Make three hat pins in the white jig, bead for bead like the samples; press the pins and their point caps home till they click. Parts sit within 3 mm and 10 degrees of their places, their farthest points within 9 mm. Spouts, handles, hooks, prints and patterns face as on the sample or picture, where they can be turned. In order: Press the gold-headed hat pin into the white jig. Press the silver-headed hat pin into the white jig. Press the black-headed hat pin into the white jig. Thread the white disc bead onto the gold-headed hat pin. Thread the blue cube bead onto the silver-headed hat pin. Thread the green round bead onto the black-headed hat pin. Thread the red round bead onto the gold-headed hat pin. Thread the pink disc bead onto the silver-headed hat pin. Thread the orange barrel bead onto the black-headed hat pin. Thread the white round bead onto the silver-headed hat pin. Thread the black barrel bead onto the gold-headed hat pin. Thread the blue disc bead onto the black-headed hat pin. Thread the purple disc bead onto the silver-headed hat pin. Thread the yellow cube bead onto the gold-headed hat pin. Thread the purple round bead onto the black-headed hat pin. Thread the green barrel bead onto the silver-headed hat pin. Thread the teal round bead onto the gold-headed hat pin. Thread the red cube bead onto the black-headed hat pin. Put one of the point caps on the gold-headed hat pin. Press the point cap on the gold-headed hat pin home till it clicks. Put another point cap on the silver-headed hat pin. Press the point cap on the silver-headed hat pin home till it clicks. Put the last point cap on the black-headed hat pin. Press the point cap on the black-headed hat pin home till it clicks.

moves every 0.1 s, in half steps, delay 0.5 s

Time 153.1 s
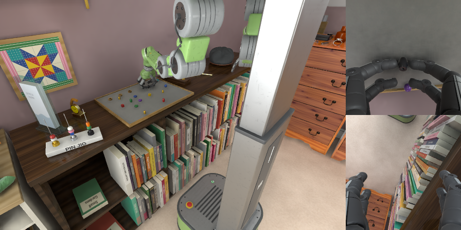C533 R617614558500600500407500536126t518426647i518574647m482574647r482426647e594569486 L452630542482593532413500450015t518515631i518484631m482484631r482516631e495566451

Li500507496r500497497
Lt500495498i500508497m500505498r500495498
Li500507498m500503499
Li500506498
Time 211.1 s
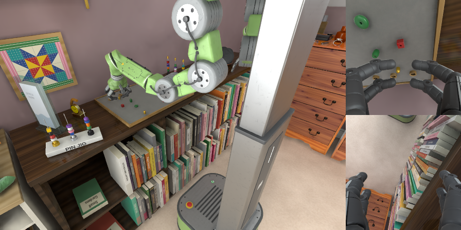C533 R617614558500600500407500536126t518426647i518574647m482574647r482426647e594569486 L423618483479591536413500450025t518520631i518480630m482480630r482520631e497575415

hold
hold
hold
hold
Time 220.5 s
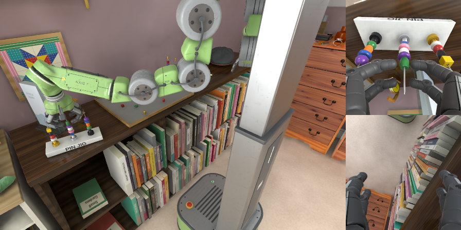C533 R616613557500600500407500536126t518426647i518574647m482574647r482426647e594569486 L388607409481593533413500450021t518519631i518481631m482482630r482518630e475565396

L520506610506514501500
L520514610506514501500t500501500i500499500m500499500r500501500
L523518607506514501500
L526518606506514501500
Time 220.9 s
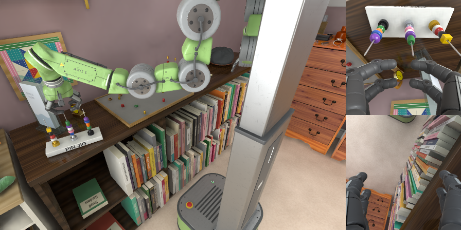C533 R617613557501600500407500536126t518426647i518574647m482574647r482426647e594569486 L388595416481593533412500452021t518519631i518481631m482482630r482518630e474560398

L531516604506514501500
L536516604506516501500m500499500
L543518603506516501500
L547518601506514501500
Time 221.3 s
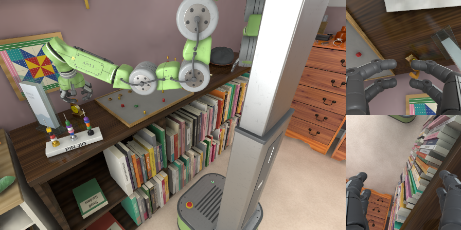C533 R617613557501600500407500536126t518426647i518574647m482574647r482426647e594569486 L392596439485591538408501460022t518519631i518481631m482481630r482519630e475561405

L554518595507514499500
L558516595507514499500t500501500i500499500r500501500
L560516592506514501500
L562518592506514501500
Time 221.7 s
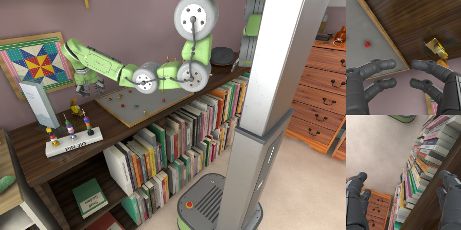C533 R617613557500600500407500536126t518426647i518574647m482574647r482426647e594569486 L399600461489590542404502470023t518519631i518481631m482481630r482519630e477563412

L562518592506514501500
L562516592506514501500m500499500r500501500
L563516591506514501500
L561516590508514502500
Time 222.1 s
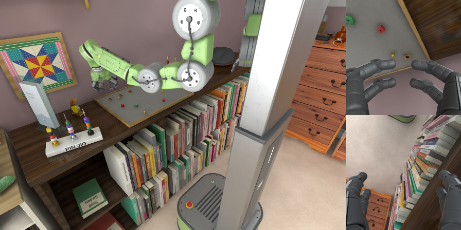C533 R617613557500600500407500536126t518426647i518574647m482574647r482426647e594569486 L410604482493588547402503480024t518520631i518480631m482480630r482520630e481566418

L560518592506516501500
L560518592506514501500t500501500i500499500m500499500
L562516592506514501500
L561516590506514501500
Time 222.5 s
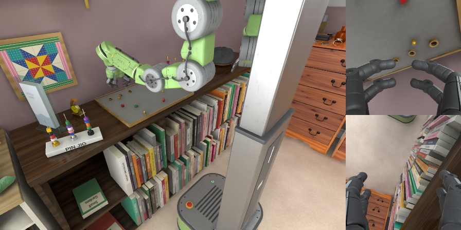C533 R617613558500600500407500536126t518426647i518574647m482574647r482426647e594569486 L425608503498586550400503491025t518520631i518480631m482480630r482521631e486568425

L561516590507514499500
L561516590506514501500t500501500i500499500r500501500
L563518591506514501500
L560518592506514501500
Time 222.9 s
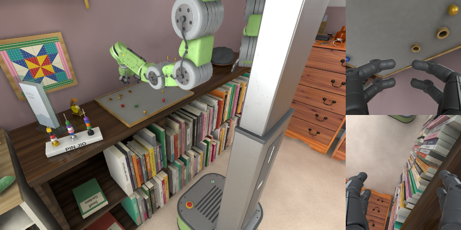C533 R617613558500600500407500536126t518426647i518574647m482574647r482426647e594569486 L436611520502585553400502500025t518521631i518479631m482479631r482521631e487569431

L560518592506514501500
L558516591508514502500m500499500
L556514585506512501500
L552512576506512501500
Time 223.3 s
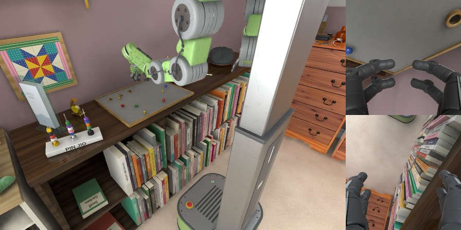C533 R617614558500600500407500536126t518426647i518574647m482574647r482426647e594569486 L449615540508583556401502511027t518522631i518478631m482478631r482521631e489567440

L539508557504510500500
L526508537504506500500
L512502517
hold
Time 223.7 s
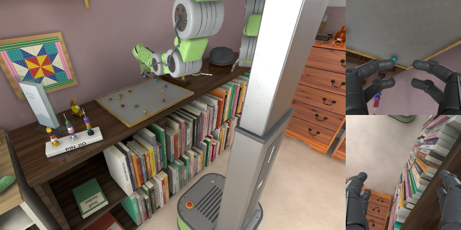C533 R617614558500600500407500536126t518426647i518574647m482574647r482426647e594569486 L461619559513580558402501521028t518522631i518478631m482478631r482522631e489563453

hold
L500498496
L500500496
L501514494
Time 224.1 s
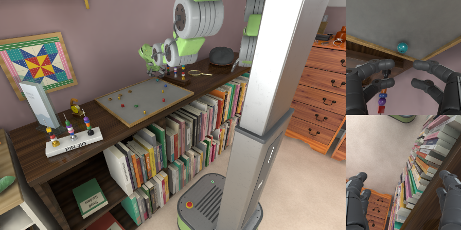C533 R617614558500600500407500536126t518426647i518574647m482574647r482426647e594569486 L469622571517579559404500527028t518522631i518478631m482478631r482522631e490556464

L501530489
L501538489
L501532494
L500516496
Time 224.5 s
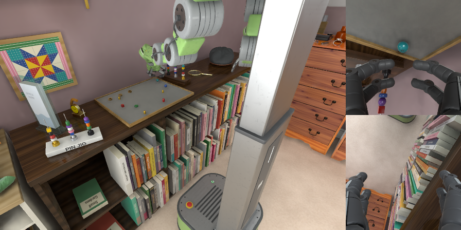C533 R617614558500600500407500536126t518426647i518574647m482574647r482426647e594569486 L469621571517579559404500527028t518522631i518478631m482478631r482522631e490556464

hold
L500500496
Lt500497500i500503500m500503500r500497500
Lt500495500i500505500m500508500r500495500
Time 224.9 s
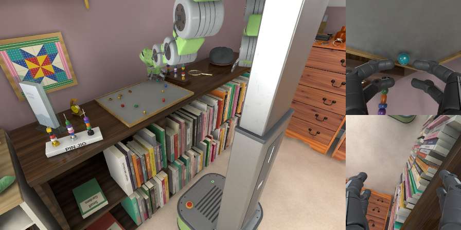C533 R617614558500600500407500536126t518426647i518574647m482574647r482426647e594569486 L469628570517579559404500527028t518522631i518478631m482478631r482522631e489557464

Lt500495500m500510500r500495500
Li500505500m500505500r500495500
Lt500498500i500505500m500505500r500495500
Lt500498500i500505500r500495500
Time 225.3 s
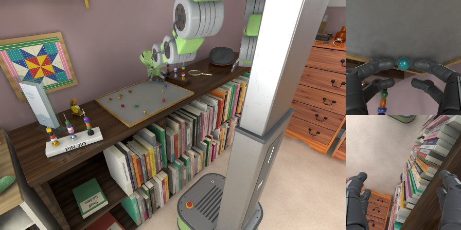C533 R617614558500600500407500536126t518426647i518574647m482574647r482426647e594569486 L469629570517579559404500527028t518522631i518478631m482478631r482522631e489557465

Lt500501499i500501499m500501499r500499499
Lt500499499i500503498m500503498r500497498
hold
Li500503499m500503499
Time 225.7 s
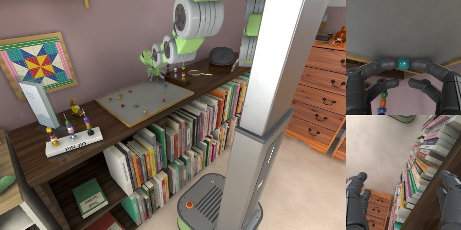C533 R617614558500600500407500536126t518426647i518574647m482574647r482426647e594569486 L469629570516579559404500527018t518517631i518483630m482486631r482516631e489556465

Lt500498500
Lr500499500
Lm500501500
L501496494t500497499i500504499m500501500r500499500
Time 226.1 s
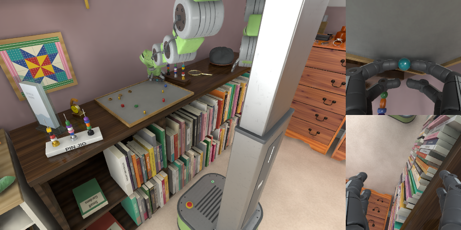C533 R617614558500600500407500536126t518426647i518574647m482574647r482426647e594569486 L469629570516579559404500527016t518517630i518485630m482489629r482512629e489556465

L495480487
L486464473
L474454449500496500500
L463458426500492500500
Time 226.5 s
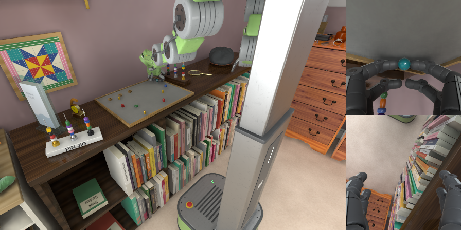C533 R617614558500600500407500536126t518426647i518574647m482574647r482426647e594569486 L469629570516579559404500527016t518517630i518485630m482491629r482511629e489557465

L454466411500490500500
L447472403500490500500
L443476399500488500500t500497499i500504499m500501500r500499500
L442476396501486498500
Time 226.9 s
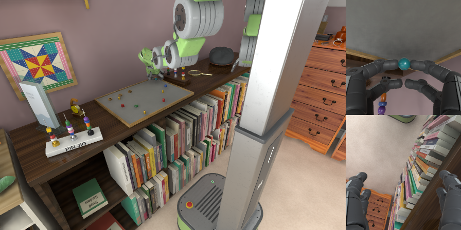C533 R617614558500600500407500536126t518426647i518574647m482574647r482426647e594569486 L466624565516579559403500526015t518517630i518486630m482492629r482510629e490561458

L442476396501486498500i500505499m500502500r500498500
L442476396500486500500i500505498
L442476396500486500500
L442478396500486500500
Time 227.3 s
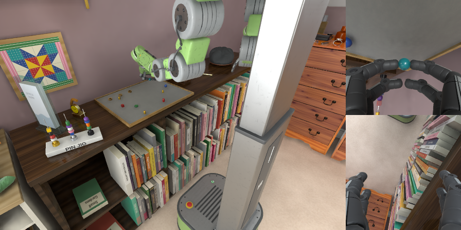C533 R617613557500600500407500536126t518426647i518574647m482574647r482426647e594569486 L457618548511579560402499519015t518517630i518486630m482492629r482510629e491568447

L442476396500486500500
L442476396498484499500
L442478396498484499500
L444478397500486500500
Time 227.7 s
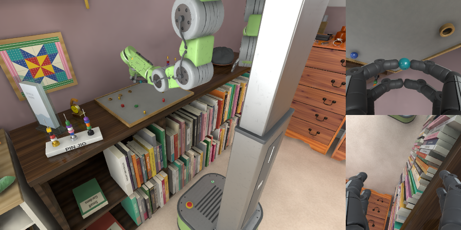C533 R617614558500600500407500536126t518426647i518574647m482574647r482426647e594569486 L445614528505579561400500509015t518516631i518486631m482493629r482509629e492573432

L442478396500486500500
L442476396500486500500
L442476396500486500500
L442478396500486500500
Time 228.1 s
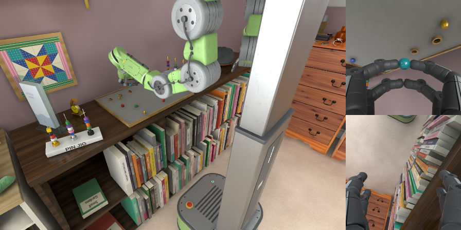C533 R617614557500600500407500536126t518426647i518574647m482574647r482426647e594569486 L432608504498579562400500497015t518516631i518486631m482493629r482509629e493574419

L443476399500484500500
L443478399498484499500
L444476397498484499500i500504498
L444476397500486500500
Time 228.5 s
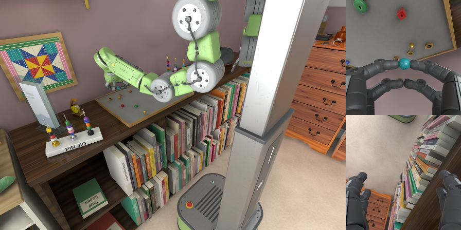C533 R617613557500600500407500536126t518426647i518574647m482574647r482426647e594569486 L421604486493579561401500488015t518516631i518486631m482493629r482509629e493574414

L444478397500486500500m500499500r500501500
L444478397499486502500
L445478398497484501500
L445476398500484500500
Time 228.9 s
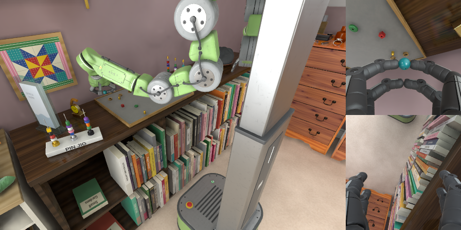C533 R617613557500600500407500536126t518426647i518574647m482574647r482426647e594569486 L409600465486579560403500478015t518516631i518486631m482493629r482509629e490572408

L445476398500484500500
L445478398499486502500
L445478398497486501500
L445476398497486501500
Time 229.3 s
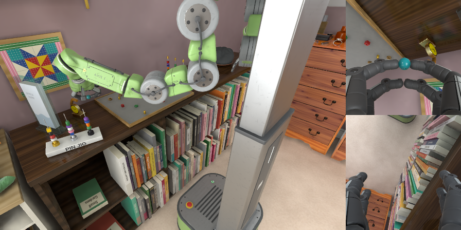C533 R617613557500600500407500536126t518426647i518574647m482574647r482426647e594569486 L395595441480579558406500467015t518516631i518486631m482493629r482509629e482568402

L447482403500488500500
L453488410500490500500
L466500432499492502500
L479508456t500496498m500501500r500499500
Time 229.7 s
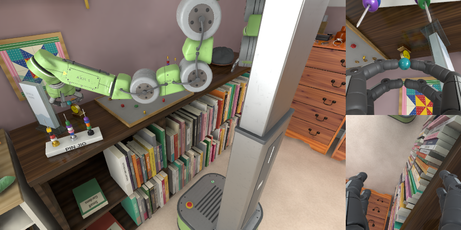C533 R617613557500600500407500536126t518426647i518574647m482574647r482426647e594569486 L385591423474579556409500459015t518516631i518486631m482492629r482509629e476564396

L492510480
Lt500497498m500499500r500501500
Lm500499500r500501500
hold
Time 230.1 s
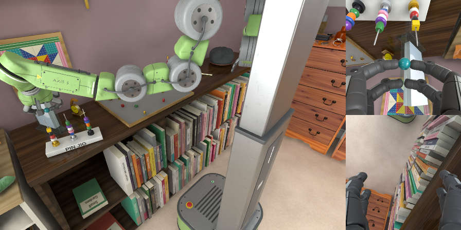C533 R616613557500600500407500536126t518426647i518574647m482574647r482426647e594569486 L374588404471579554412501452015t518516631i518486631m482492629r482509629e466558388

hold
hold
L505508498
L505516498
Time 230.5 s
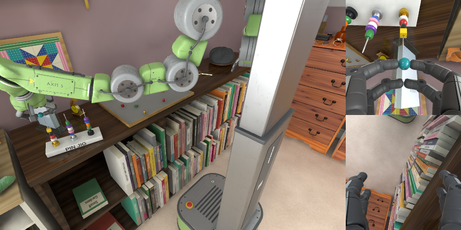C533 R616613557500600500407500536126t518426647i518574647m482574647r482426647e594569486 L372590400470579554413500451015t518516631i518486631m482493629r482509629e464557386

L505522498
L504522500
L504532500
L502544501
L503546499
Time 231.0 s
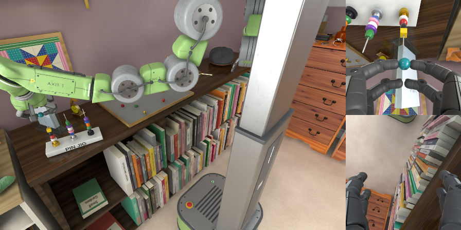C533 R616613557500600500407500536126t518426647i518574647m482574647r482426647e594569486 L372590400469579554413500451015t518516631i518486631m482492629r482510629e464557386

L501534498500500500500t500498499i500503499
L503518499t500499500i500501500
Lt500501500i500499500
L503498499t500501500i500499500m500498500r500502500
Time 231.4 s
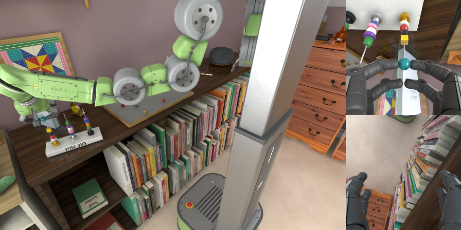C533 R616613557500600500407500536126t518426647i518574647m482574647r482426647e594569486 L372596400469579554413500451015t518516631i518486631m482492629r482510629e465560386

Lt500502499i500498499m500497500r500503500
Lt500503499i500498499m500496500r500504500
Lt500505500i500494500m500492501r500508501
Lt500503500i500495500m500490501r500508501
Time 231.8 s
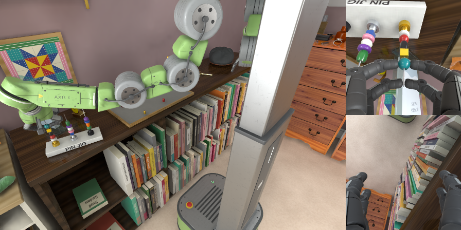C533 R616613557500600500407500536126t518426647i518574647m482574647r482426647e594569486 L372603400470579554413500451015t518517631i518485631m482492629r482510629e465563386

Lt500501500i500497500
Lm500495501
hold
hold
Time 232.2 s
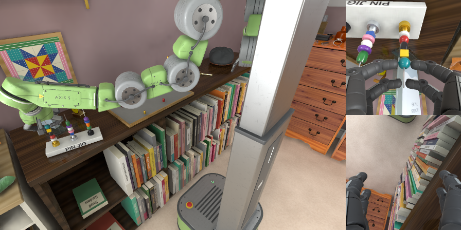C533 R616613557500600500407500536126t518426647i518574647m482574647r482426647e594569486 L372604400470579554413500451019t518519630i518484630m482490629r482512629e466563386

Lm500499500
hold
hold
L503474499
